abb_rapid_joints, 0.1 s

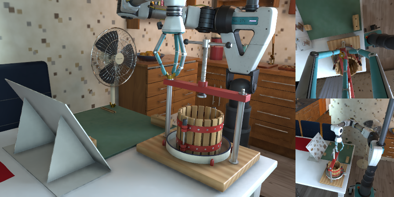R joints 102 47 -88 111 -80 96 110, 434 -127 1055, 0 0 -100, -71 70 0, 34, tips 0 -25 199, 20 11 200, -19 13 199. Torso joints 366. Base. Camera 1263 419 1234, -75 -60 -28, -63 78 2
MoveAbsJ [101.9,46.7,-88.3,111.2,-80.5,95.7,109.8], vmax, fine, tool0;
g_MoveTo 34.3;
Set_thumb [0.0,-24.6,199.5];
Set_index [20.0,11.5,199.6];
Set_middle [-18.7,13.3,199.2];
Set_torso [366.3];
Set_base [0.0,0.0,0.0];

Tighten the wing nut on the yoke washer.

MoveAbsJ [101.9,46.8,-88.4,111.3,-80.4,95.6,112.2], vmax, fine, tool0;
g_MoveTo 31.8;
Set_thumb [0.0,-17.7,197.5];
Set_index [20.8,11.8,199.9];
Set_middle [-24.1,7.1,199.3];
Set_base [0.0,-0.1,0.0];
